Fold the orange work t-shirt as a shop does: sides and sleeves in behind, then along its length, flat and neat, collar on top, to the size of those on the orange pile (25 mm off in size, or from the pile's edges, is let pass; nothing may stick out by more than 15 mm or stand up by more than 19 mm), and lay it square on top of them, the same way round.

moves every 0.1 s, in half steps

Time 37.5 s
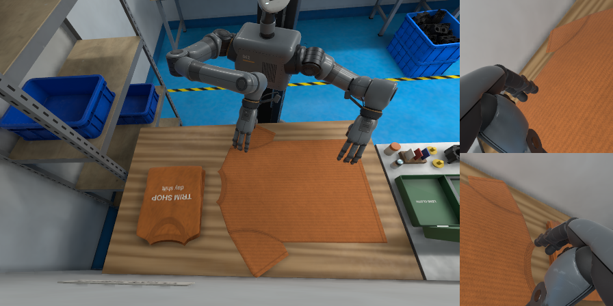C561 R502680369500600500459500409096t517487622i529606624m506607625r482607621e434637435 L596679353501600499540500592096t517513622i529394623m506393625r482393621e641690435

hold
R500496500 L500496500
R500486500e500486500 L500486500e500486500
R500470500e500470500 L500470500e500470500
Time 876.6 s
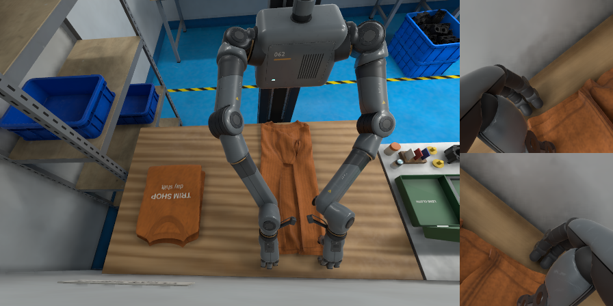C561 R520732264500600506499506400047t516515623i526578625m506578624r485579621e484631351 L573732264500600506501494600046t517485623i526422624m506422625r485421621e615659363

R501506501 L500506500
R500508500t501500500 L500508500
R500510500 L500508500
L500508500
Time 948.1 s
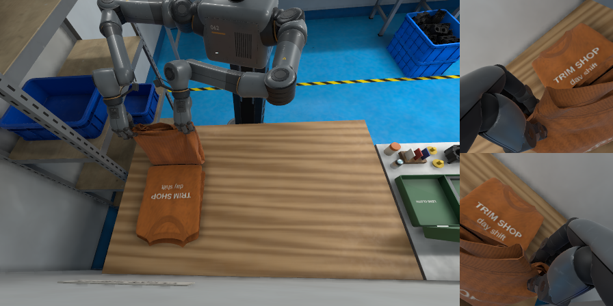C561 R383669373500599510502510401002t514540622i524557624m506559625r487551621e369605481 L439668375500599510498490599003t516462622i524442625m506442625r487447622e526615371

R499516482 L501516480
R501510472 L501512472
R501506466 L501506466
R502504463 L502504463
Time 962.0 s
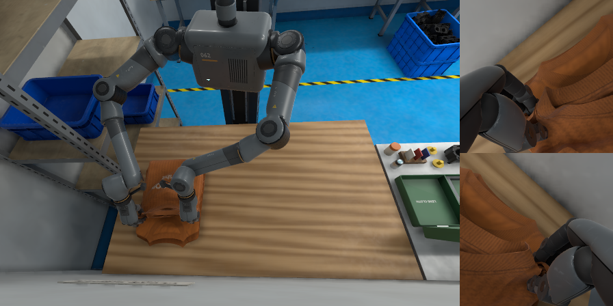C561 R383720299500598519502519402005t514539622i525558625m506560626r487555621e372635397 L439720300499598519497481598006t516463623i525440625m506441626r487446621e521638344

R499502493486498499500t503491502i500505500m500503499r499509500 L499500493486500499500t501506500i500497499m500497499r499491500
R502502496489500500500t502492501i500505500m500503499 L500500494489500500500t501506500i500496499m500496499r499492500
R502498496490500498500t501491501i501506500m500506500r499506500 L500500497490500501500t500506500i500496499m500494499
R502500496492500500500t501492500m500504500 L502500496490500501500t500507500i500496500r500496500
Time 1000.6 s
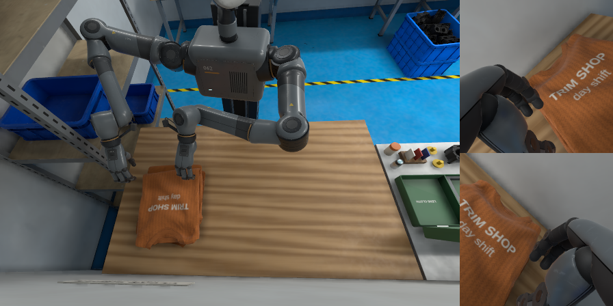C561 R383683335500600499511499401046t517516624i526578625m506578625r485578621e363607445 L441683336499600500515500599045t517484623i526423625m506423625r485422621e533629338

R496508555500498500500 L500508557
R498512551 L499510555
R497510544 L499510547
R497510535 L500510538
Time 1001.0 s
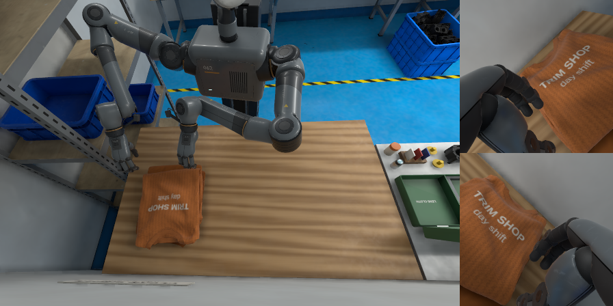C561 R382685347500600499512499401046t517516624i526578625m506578625r485578621e367600454 L441685348499600500515500599045t517484623i526423625m506423625r485422621e528632339

R501506518 L500506521
hold
R500500500
hold
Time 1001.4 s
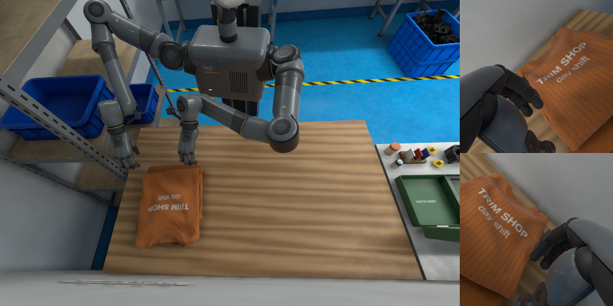C561 R382686351500600499512499401046t517516624i526578625m506578625r485578621e369598455 L441686352499600500515500599045t517484623i526423625m506423625r485422621e527632339

L500500500
R500500500500498500500t500501500i500499500r500499500 Lr500501500
R502508496497498500500 L496508501496496498500
R505516493494498497500 L492514500493494498500
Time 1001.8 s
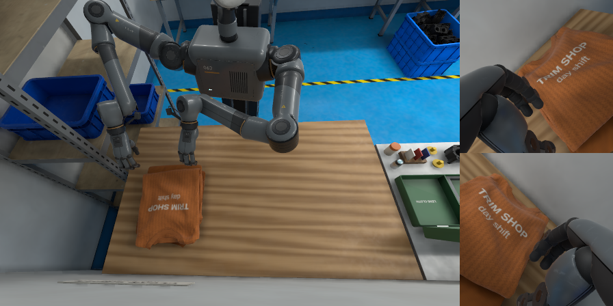C561 R382686351500600499513499401045t517516624i526577625m506578625r485578621e368599455 L441686352499600500514500599045t517484623i526423625m506423625r485422621e526633339

R506522492493498498500 L487520498492492500500
R506524489492498500500m500499500 L487524498492490500500t500499500i500501500e473500506
R506528489490498498500 L489528500493488501500m500501500e469490507
R506532489490498498500 L489532500490488501500e463484510
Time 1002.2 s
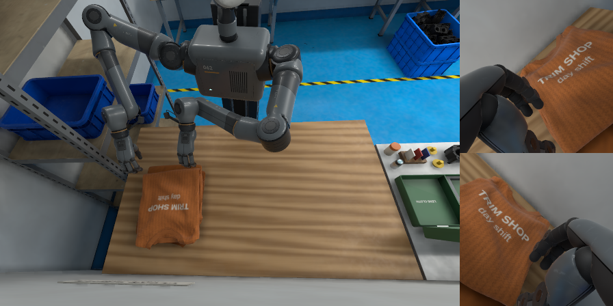C561 R383692348501600493515493401044t517516624i526577625m506577625r485577621e366602452 L438692352500600493506507600044t517484623i526424625m506423625r485423621e520633340

R507534490490498498500 L489536500490490501500e464496511
R505534490490498498500 L489538500493492501500
R506534492493498498500 L492536500494492500500
R506532492494500500500 L494534500494494500500
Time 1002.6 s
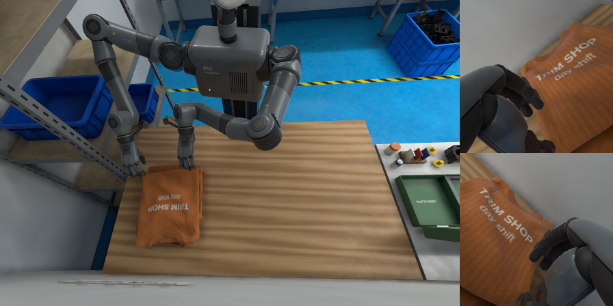C561 R384700346502599487516487402044t517516624i526577625m506577625r485577621e363608449 L435700351501599487499513599043t517483623i526424625m506423625r485423621e513634343

R505528493494500500500 L496532501496496501500
R504526499 L496526501497496500500
R503526500499498499500 L497524500
R503524500 L500524500
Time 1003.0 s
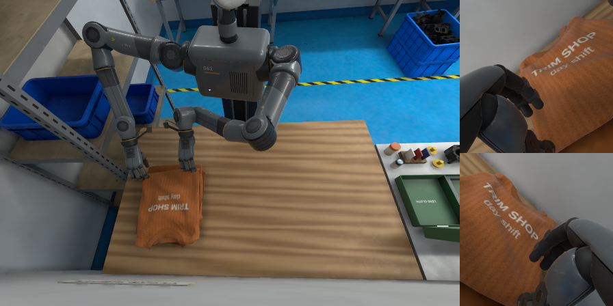C561 R385706345502599485516485402044t517516624i526577625m506577625r485577621e361612446 L434706351501599485497515599043t517483623i526424625m506423625r485423621e510638344

R503530500 L500530500499500501500
R500536500 L500536500e491510508
R500540500 L500540500
R499540501 L500540503
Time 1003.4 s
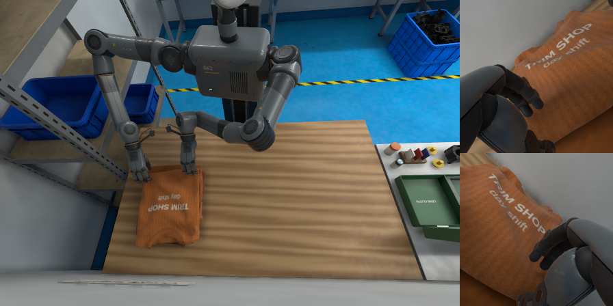C561 R385714345503599485517485403044t517516624i526577625m506577625r485577621e360618444 L434714351501599484496516599043t517483623i526424625m506423625r485423621e508641345

R501534499 L501536501
R501530501 L500530500
R501518501 L500520500
L500508500
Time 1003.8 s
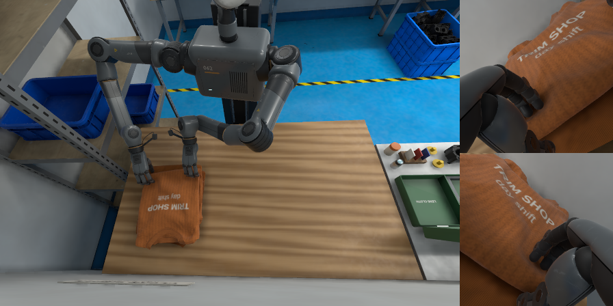C561 R385720345503599485517485403044t517516624i526577625m506577625r485577621e359624443 L434721351501599484496516599043t517483623i526424625m506423625r485423621e508644347

R500502500
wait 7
Rm500500499 Li500499500
hold
R499500499t500503500i500497500m500498500r500497500 L501502499t500497500i500502500m500503500r500503500
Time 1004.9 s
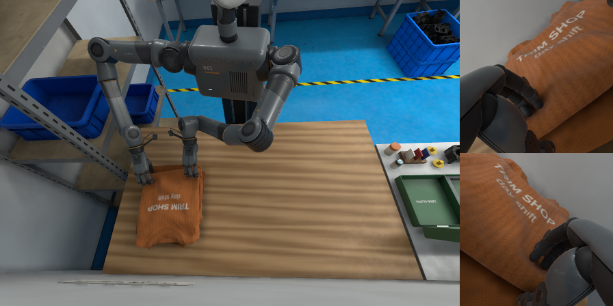C561 R385721345503599485517484403044t517516624i526577625m506577624r485577621e359624443 L434721351501599484496516599043t517483623i526423625m506423625r485423621e508644347

R499500496497502500500t500506499r501494500 Lt500494500i500504500m500502500r501507500
R499500496494502500500t500501500i500499500m500500501r500498500 L502500496497498500500t500500501i500501500m500501500r500503500
R500500497494500500500t500503500i500496500m500496500r500497500 L502500496496498501500t500497500i500504500m500504500r500503500
R502500496494500500500t501514497i499492499m500496499r500496500 L502500496494500500500t501490498i500506499m500504499r500504500
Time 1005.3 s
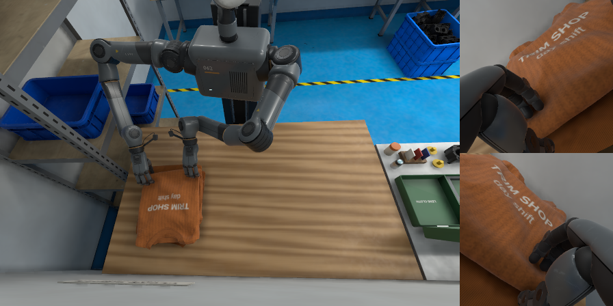C561 R385721344503598481516481403036t517521624i526573625m506573625r485573621e359627445 L435721350501598481496519598036t517480624i526427625m506427625r485428621e508644347

R502500493494500500500t502530491i499483496m500491497 L500500494494500500500t500499500i500501500m500501500r500501500
R503500494494500497500t504540483i498477493m500488496r500495500 L500500494494500500500t500497500i500504500m500505500r500504500
R502500496493500498500t503530486i498481494m500488497r500495500 L500500497494500500500t500498501
R500502497492500500500t503520490i499484494m500490498r501494500 L500500497492500500500i500504500m500505500r500505500
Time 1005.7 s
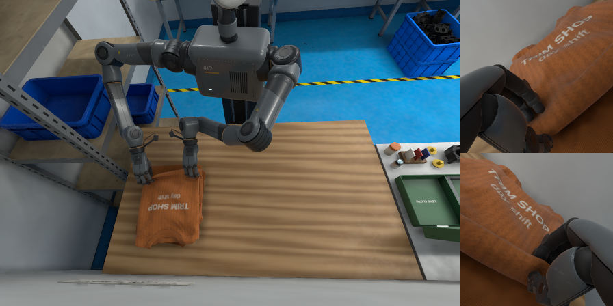C561 R386720343504597476516476404003t518544618i525563623m506565622r486567621e359632448 L435721349501597477496523597027t517475624i526431625m506431625r486432621e507644347

R502500496492500500500t503519491i499483494m500491498r500495500 L500502497492500500500t500496500i500504500m500505500r500504500
R502500496490500498500t503521489i498481493m500490497r500495500 L499502496492500500500t500495500i500504500m500505500r500505500
R503500494489500497500i498480493m500490497r500496500 L500502494489500500500t500495500i500505500m500505500
R497502497489502497500t503523488i498479492m500489497r500496500 L502500496487500501500t500495500i500505500m500505500r500505500e487496507
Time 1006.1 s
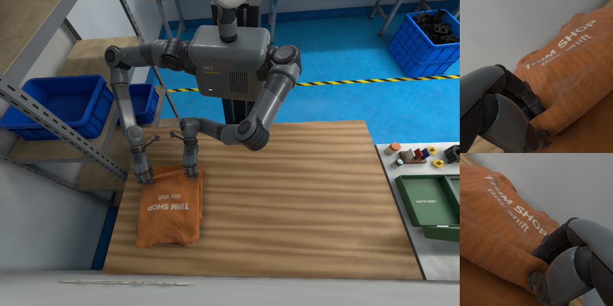C561 R386720342505595470516469406002t518545618i525563624m506563623r486562621e361642455 L435721348502595470496530595018t517470624i525435625m506436625r486437621e505645348

R497500497492500500500i498478492 L500500497492500500500t500495500i500505500m500505500
R499500496t503524487i498478491m500488496r500497500 L500502494496500498500t500492498i500504499m500503499r500505500
Rt503524488i498478491 Lt502477492i499512496m500507497r500505500
Rt503523489r500497499 Lt504468486i499518493m500510496
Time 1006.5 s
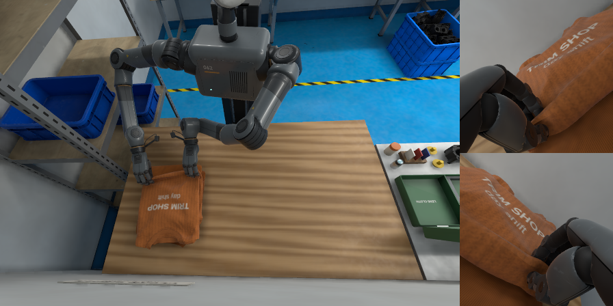C561 R386720341505594466515466407002t518544619i525562624m506563624r486559622e363647458 L435721347502594466496534594005t517463623i525441624m506440624r486443621e503644349

Ri498479492 L500500500t503475489i499514495m500508497
Rt504526486i498476490m500487495r500497499 L500500500t503474487i499516493m500509496r500502500
Lt503475488i499516494
R500502497t504527485i498475490m500486495 Lt504469483i498519491m500511495r500502500
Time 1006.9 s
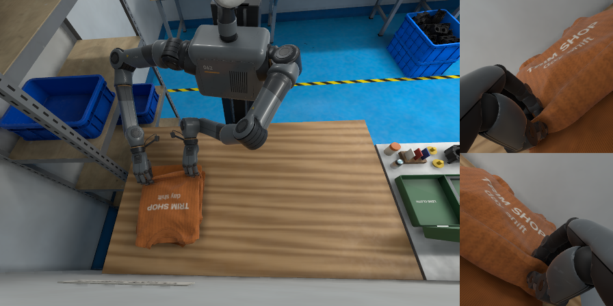C561 R386720341505594466515466407002t518545620i525563625m506562625r486558621e363647458 L435721347502594466496534594002t518460622i525441624m506441624r487444621e503644349

Ri498475489m500486494 Lt505466481i498521491m500512495
Ri498474489r500498500 Li498522490r500502499
Rt504528484m500486494r500497500 Lt505466480m500513494
Lt505465480i498523490r500503499
hold
Lm500513494
Li498523489m500514494
hold
Lt505464479
Lr500503500
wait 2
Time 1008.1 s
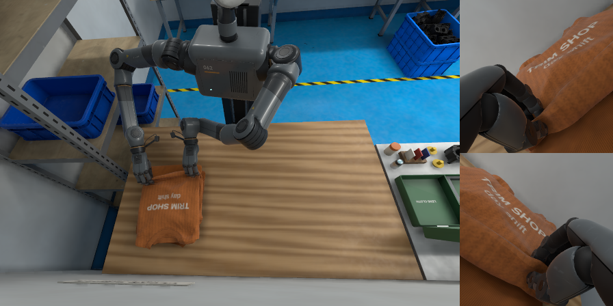C561 R386720341505594466516466407001t518544620i525562625m506562625r487556622e363647457 L435721347502594466496534594001t518460622i524442625m506443625r487447622e503644349

Li498524489
hold
hold
Lt505463479
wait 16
R500500500
R500496503499500499500 L500498500
R501494504 L501494501
R501496507 L501494504500500503500
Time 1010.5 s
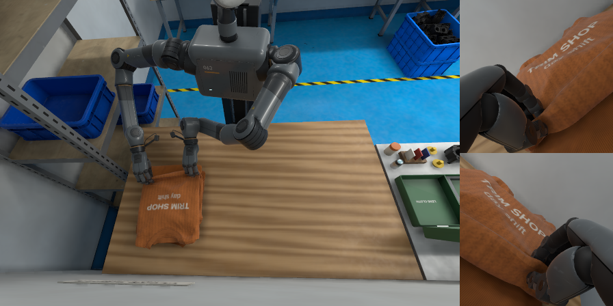C561 R386720342506594466515465407001t518544620i525562625m506562625r487556622e363647459 L435720347502594466496534594001t518460622i524442625m506443625r487447622e503644349

R500498508500502500500 L500496506
R500498511m500486494 L501498507500500500500
R501498513 L501500507
R501500516500502500500 L501500510500502500500
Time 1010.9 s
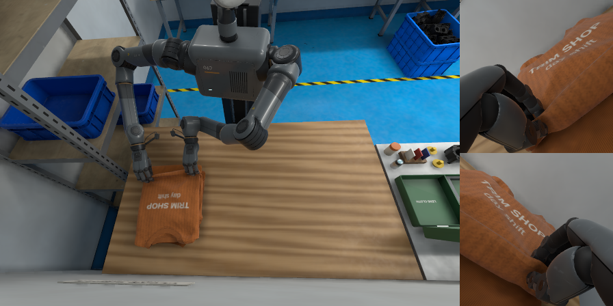C561 R386719344506594466515465407001t518544620i525562625m506562625r487556622e364647461 L435720348501594466496534594001t518460622i524442625m506443625r487447622e503644349

R501500516 L501500510
R501500516500504500500 L501500510500502500500
R501500516500504500500 L500500511
R498500515500506500500 L500500511500502500500
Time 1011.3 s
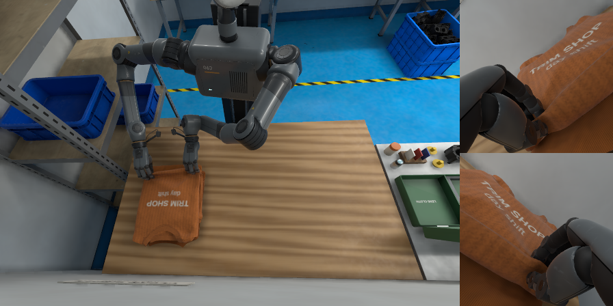C561 R386719347505594466512465407001t518544620i525562625m506562625r487556622e365645464 L435720351501594466497534594001t518460622i524442625m506443625r487447622e503644349

R501500516500506500500 L502500511500504500500
R501498516500504500500 L502500511500504500500
R499500514500504500500 L501498510
R500500511500504500500 L501500507500502500500
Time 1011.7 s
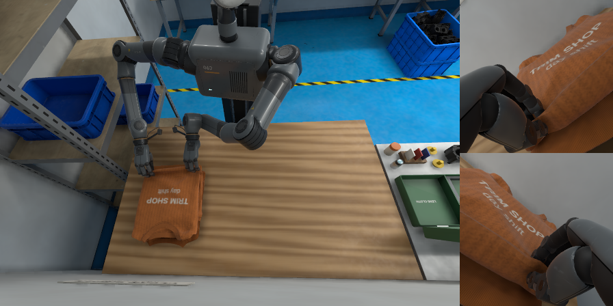C561 R386719351504594466509465407001t518544620i525562625m506562625r487556622e365644467 L435720353500594466499534594001t518460622i524442625m506443625r487447622e503645349

R500500508500504500500 L501500507
R500500506 L501500504500502500500
hold
hold
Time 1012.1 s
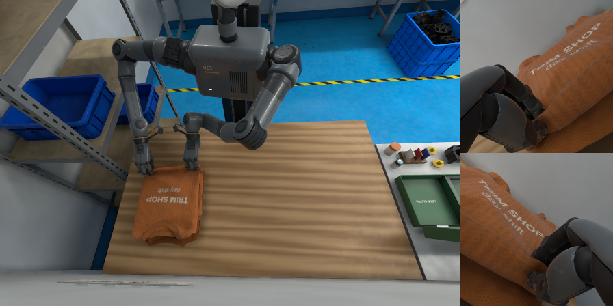C561 R386719352503594466507465406001t518544620i525562625m506562625r487556622e365643468 L435720354499594466501534594001t518460622i524442625m506443625r487447622e503645349

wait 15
R501500504
R501500507500502503500 L500500503
R501502507
R501502507500500500500 L500500503
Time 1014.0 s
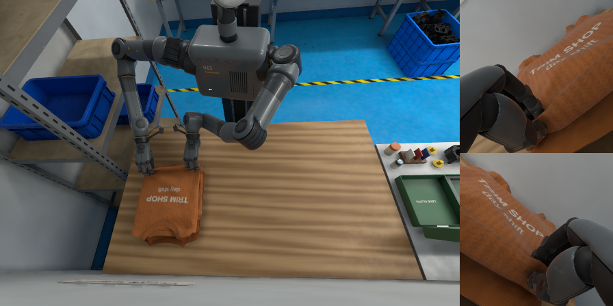C561 R386719353502594465507465406001t518544620i525562625m506562625r487556622e365642468 L435720354499594466501534594001t518460622i524442625m506443625r487447622e503645350

R500502508 L500502503
R500502508
R501500504 L501500501
hold
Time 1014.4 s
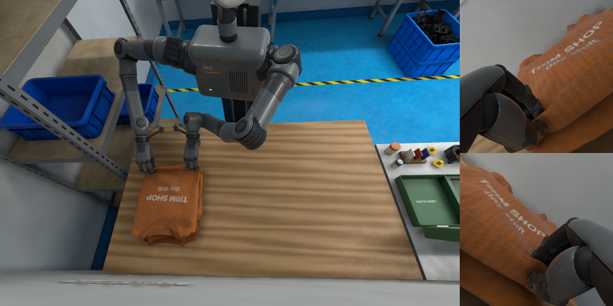C561 R386720354502594465507465406002t518544620i525562625m506562625r487556622e367643470 L435720355499594466501534594001t518460622i524442625m506443625r487447622e502645350

hold
hold
R500500503t503526486i498476490m500487494r500498499 L500500503t505466482i498522490m500513494r500501499
R500500506501500499500t501511495i499485494m500492496r500501499 L500502506501500499500t502481492i499513495m500507497r500498499
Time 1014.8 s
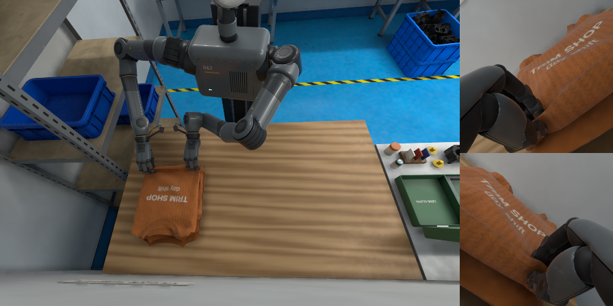C561 R386720354502594465507465406002t518544620i525562625m506562625r487557622e367643470 L435720355499594466501534594001t518460623i524442625m506443625r487447622e502645350

R500502506t499493502i500497498m500499498r499506499 L501502507t500501499i500501499m500499499r499493499
Rt499488503i500500499m500500499 L501502507t499505501i500499500m500499500r500495499
R498500504t499483503i500504500m500504500r499508500 L501502507t499511501i501493500m500493500r499491500e493498504
R500500506t499487502r500503500 L500502506t499507501i500497500m500497500r500497500
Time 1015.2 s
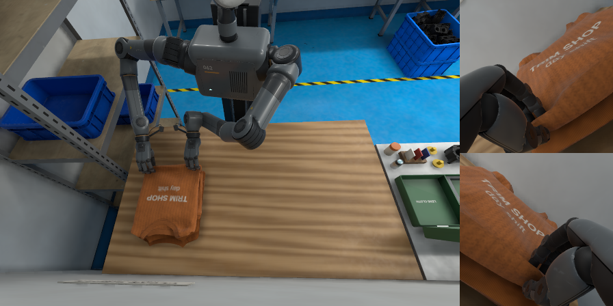C561 R386720356503594466507466406018t517530623i525564624m506564624r486564621e367643471 L435720356500594466501534594014t517468624i525438625m506438625r486439621e502645350

R501502504t499488501i500505500m500506500r500505500 L500502506t499511500i501492500m500492499r499493500
R501502504t500497500i500502500m500502500r500502500 L500502506t500502500i500498500m500498500r500498500
Rt500499500i500504500m500504500r500505500 Lt500504500i500495500m500495500r499494500
R500500506 L501500504t501501500i500498500m500498500r500497500
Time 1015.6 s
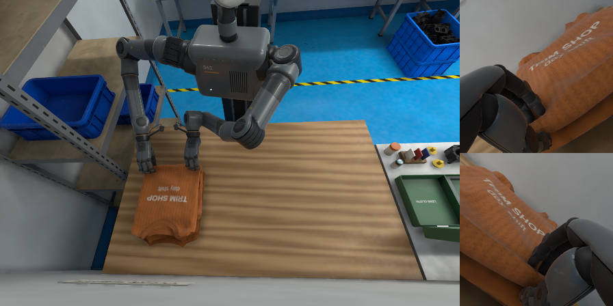C561 R386720356503594466507466406028t517524624i525568625m506569625r485569621e368644472 L435721357500594466501534594024t516474624i525433625m506433625r486433621e501645351

R500498508501500501500t500499500i500504500m500503500r500504500 L500498508t500503500i500496500m500496500r500495500
R500496511504500502500m500502500 L500496511503500500500t500501500i500499500m500499500r500498500
R500494511506500500500t500498500i500502500m500502500r500502500 L501494513506500500500t500503500i500497500m500497500r500497500
R500492511506500500500t500498500i500502500m500502500 L502492511506500500500m500499500
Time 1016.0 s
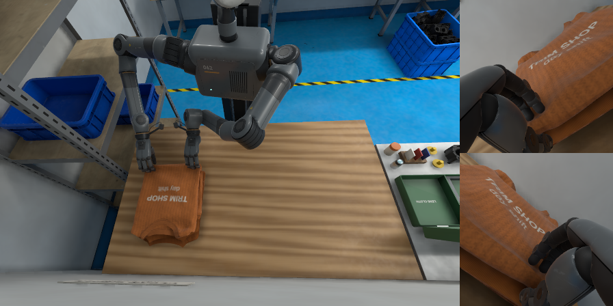C561 R385719359502595469507469405032t517523624i526571625m506572625r485572621e367640472 L435720360500595469501531595030t517476624i526430625m506430625r485430621e501646351

R498488513506500500500t500497500m500502500r500502500 L501488513506500500500t500503500i500498500m500498500r500497500
R498484513507500502500i500502500m500502500r500502500 L501484513507500499500i500499500
R498480513510500502500t500498500e487432474 L501480510510500499500t500502500i500498500m500498500r500498500e503498497
R500476508508500500500t500498500i500502500m500502500r500502500e490428471 L501476507510500499500t500502500m500498500e510488491
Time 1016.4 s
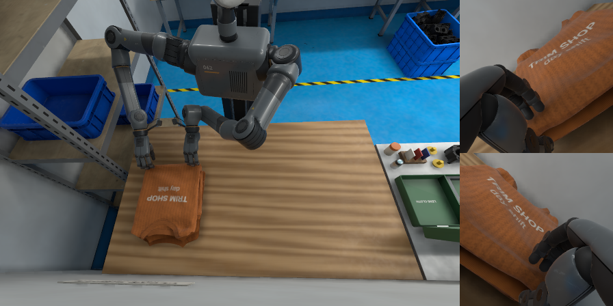C561 R385716362501597474507474404037t517520624i526574625m506574625r485574621e365629469 L435716363500597475501525597034t517479624i526428625m506428625r485427621e503645350

R501472504508500500500e495436474 L501472504508500500500t500502500i500498500m500498500r500498500e512486489
R501468501508500500500t500498500i500502500m500502500r500502500e501446483 L500468503508500500500t500502500m500498500e510486491
R503468497506500500500e504474502 L500472503507500499500t500502500i500498500m500498500r500498500
R501478499506502500500e506500522 L500480500506500500500
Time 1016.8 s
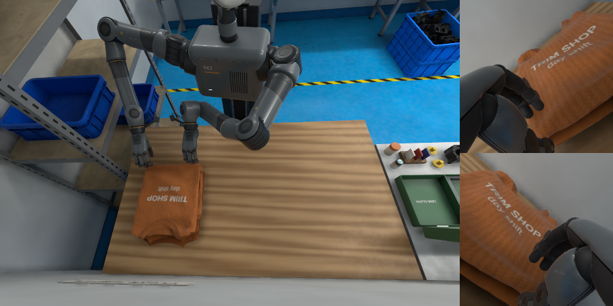C561 R386709362502598479507479402041t516518624i526576625m506576625r485576621e365618466 L435710363500598481501519598039t516481624i526426625m506425625r485425621e505642348

R496484501506502503500e507514526 L500482500
R497488503506500503500e507518529 L500482500503500500500
R501482501506500500500e507512523 L500478497504500499500
R501474499506500500500e508506517 L500474494506500500500e507480493
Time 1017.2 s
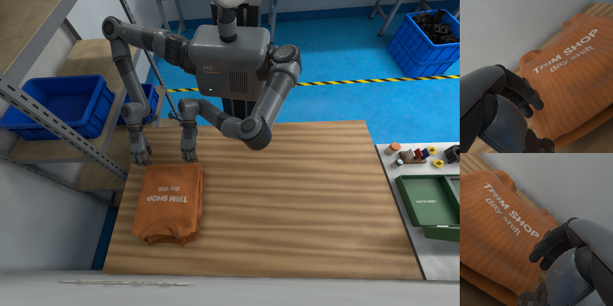C561 R385706362501598483507483402041t516518624i526576625m506576625r485576621e367621471 L435706363500599483501517599040t516481624i526425625m506425625r485425621e506640346

R501478499e505504512 L502478496e503476494
Re503502506 L501490499
hold
hold
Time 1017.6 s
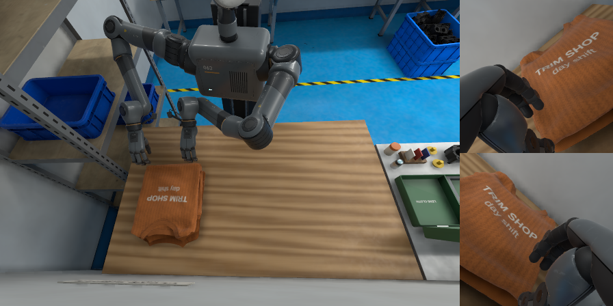C561 R386703362501599484507484402041t516518624i526576625m506576625r485576621e367622473 L435704363500599485501515599040t516481624i526425625m506425625r485425621e507638346

R499498499501500499500 L499498499
R499492493503500500500 L502492493501502499500e504486496
R498486486506498500500 L506486486504504499500e510466491
R497480481506498500500 L507480480507504499500e516458488
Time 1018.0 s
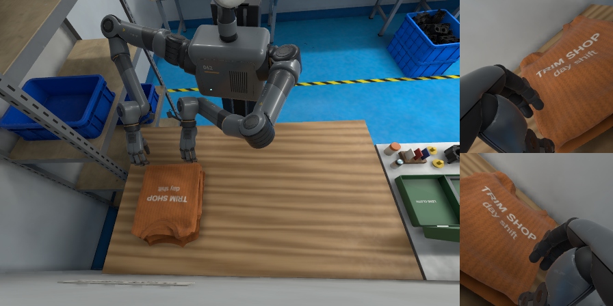C561 R385701360501599487508487401041t516518624i526576625m506576625r485576621e367620471 L436701361500599487503513599040t516481624i526425625m506425625r485425621e508634345

R495476477506500500500 L508476476507504499500e523464487
R494474476508500500500e493492474 L510474475507504499500
R494474473510498502500e491496473 L510472475508504500500
R496472471508498500500e491496473 L508472473508506500500
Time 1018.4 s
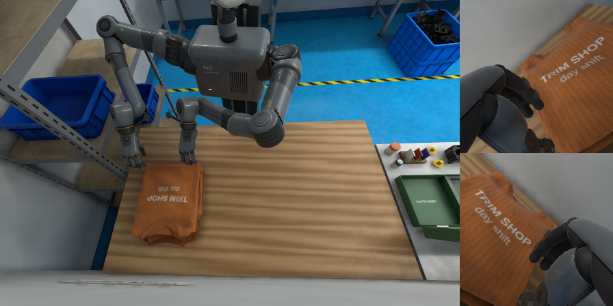C561 R384695354501600493509493401041t516518624i526576625m506576625r485576621e365618466 L438695356500600493506507600040t516481624i526425625m506425625r485425621e515628342

R494472473508498500500e491496476 L510472472507506499500
R494472476507498502500e494494473 L508472473507506499500
R495476477507500502500e494496476 L507476478507504499500
R497480481507500502500e494500478 L507478480507504499500
